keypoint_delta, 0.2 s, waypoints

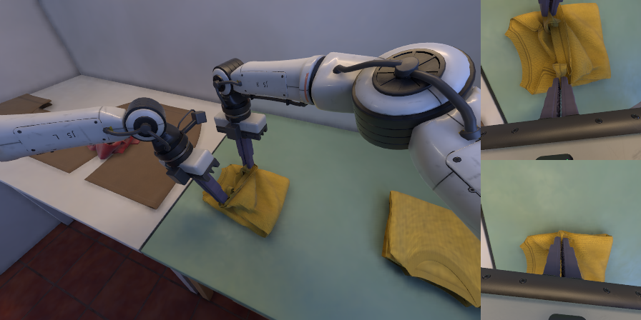R 24 412 398, 18 98 -4, 85 -17 -50, 4. L -52 412 275, 42 91 0, 78 -37 -50, 4. Base. Head 3 45. Camera 1261, 0 71 71, 100 0 0

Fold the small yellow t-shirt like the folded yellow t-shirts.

R496500499504499499496501504 L497500500504498497497502502 B500500500 E500500
